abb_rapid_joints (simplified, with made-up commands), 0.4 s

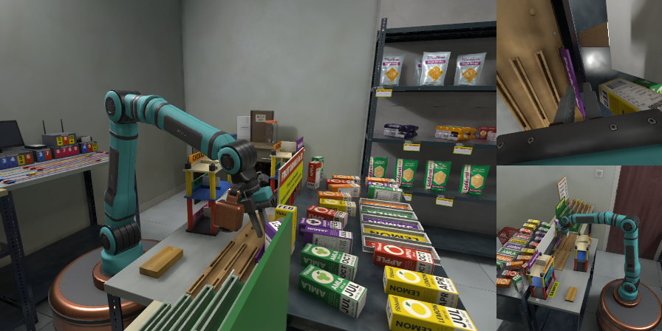R joints -19 9 99 7 52 71, 766 267 97, 29 20 -94, 77 53 35, 14. Base. Camera 1304 -169 458, -79 56 -24, 57 82 1
MoveAbsJ [-19.1,9.1,98.5,6.8,52.4,71.2], v10, fine, tool0;
g_MoveTo 14.4;
Set_base [0.0,0.0,0.0];

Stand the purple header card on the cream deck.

MoveAbsJ [-19.1,9.8,101.1,7.2,49.2,70.8], v80, fine, tool0;
g_MoveTo 13.9;
